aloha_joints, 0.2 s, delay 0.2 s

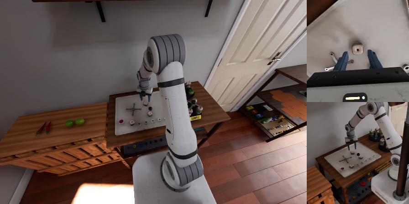R joints -8 30 107 0 43 35, 566 74 928, 0 0 -100, -44 -90 0, 51. Torso joints 497. Base. Camera 1 133 1527, 65 -14 -74, -22 -98 0
[-0.146, 0.519, 1.871, -0.007, 0.751, 0.603, 0.47, 0.497, 0.000, 0.000, 0.000]

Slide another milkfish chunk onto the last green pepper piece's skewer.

[-0.147, 0.529, 1.873, -0.002, 0.738, 0.600, 0.47, 0.497, 0.000, 0.000, 0.000]
